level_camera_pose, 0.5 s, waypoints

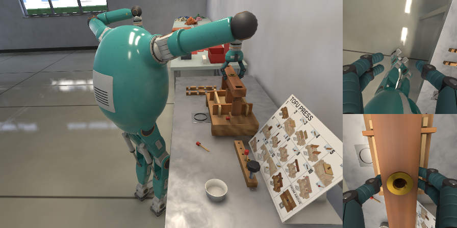R 306 423 1085, -1 100 1, 100 1 -4, 50, tips 0 -34 145, 12 33 146, -12 33 146. L -236 350 1554, 0 100 1, 100 0 4, 56, tips 0 37 146, 12 -36 147, -12 -36 146. Base. Camera 1418, -2 51 86, 100 5 0
R576606521499600501600501496050t500500500i500500500m500500500 L441588638500600501600500504056t500500500i500500500m500500500 B500500500

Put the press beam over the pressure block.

R576609522499600502600501496035t500525493i500480495m500480495 Lt500501500
